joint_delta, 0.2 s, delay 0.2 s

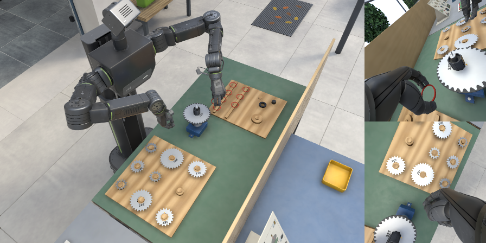R joints 122 41 -116 122 -69 57 -8, 425 -43 197, 14 81 -58, -10 -57 -82, 0, tips 20 61 89, 18 69 105, 2 66 107, -8 27 57, -17 28 51. L joints 106 67 -105 123 80 -52 25, 477 194 167, 0 0 -100, -81 58 0, 37, tips 13 -15 104, 19 -64 105, 5 -64 105, -8 -35 51, -18 -34 47. Torso joints 717. Base. Camera 1067 -626 1259, -45 44 -78, 74 67 -4

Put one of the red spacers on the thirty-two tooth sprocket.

R500500500500501500500500t500500500i500499500m500500500r500500501l501500500 L532423550498634474396485t500495499i500502500m500502500r500500500l500500500
